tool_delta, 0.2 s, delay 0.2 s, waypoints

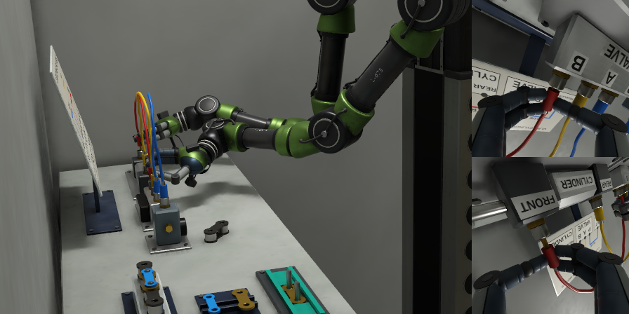R -301 539 2084, -66 9 -75, 70 -29 -65, 7, tips 0 -11 127, 12 13 131, -12 13 131. L -240 549 1808, -89 8 -45, 45 30 -84, 7, tips 0 11 126, 12 -13 131, -12 -13 131. Base. Camera 648, -2 28 96, 100 6 0

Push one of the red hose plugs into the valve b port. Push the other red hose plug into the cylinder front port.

R501498501500501500493t500513492i500486492m500487493 L502501500500500501493t500487491i500513493m500513493 B501501501
